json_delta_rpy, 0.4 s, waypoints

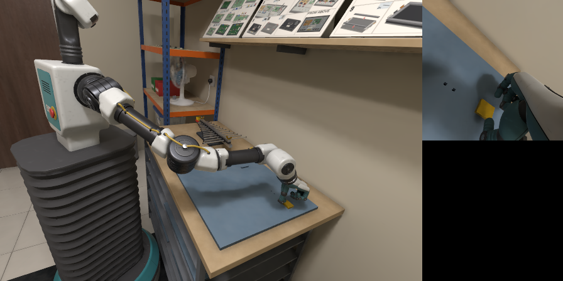R 409 -757 33, -3 -8 -100, 91 -40 0, 25, tips 17 19 106, 17 74 108, 6 43 74, -10 40 66, -22 39 60. Base. Camera -268 -859 542, 73 54 -42, 63 -77 9

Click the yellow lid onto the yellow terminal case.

{"arm": {"position": {"x": -0.9, "y": -1.1, "z": -26.6}, "rotation": {"roll": 0.0, "pitch": 0.0, "yaw": 0.5}, "thumb": {"thumb_x": 0.3, "thumb_y": -0.3, "thumb_z": 0.2}, "index": {"index_x": 0.0, "index_y": 0.1, "index_z": 0.1}, "middle": {"middle_x": 0.0, "middle_y": 0.0, "middle_z": 0.1}, "ring": {"ring_x": -0.1, "ring_y": 0.3, "ring_z": -0.5}, "little": {"little_x": 0.1, "little_y": 0.0, "little_z": 0.0}}}
